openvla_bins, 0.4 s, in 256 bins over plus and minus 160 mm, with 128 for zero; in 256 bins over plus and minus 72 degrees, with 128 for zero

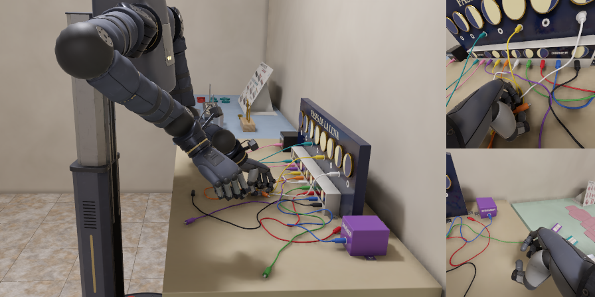R 24 114 1059, 22 83 52, 71 23 -66, 10, tips 18 29 106, 18 65 108, 6 43 74, -10 40 66, -21 39 59. L 129 149 1409, 21 98 4, -73 18 -66, 10, tips 17 -29 107, 18 -65 108, 6 -43 75, -10 -40 67, -21 -39 59. Base. Camera 558, 2 -96 -30

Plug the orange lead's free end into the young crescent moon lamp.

128 128 128 128 128 128 26 128 128 128 128 128 128 128 128 128 128 128 128 128 128 128 128 129 128 128 128 128 27 128 128 128 128 128 128 128 128 128 128 128 127 128 128 128 128 128 128
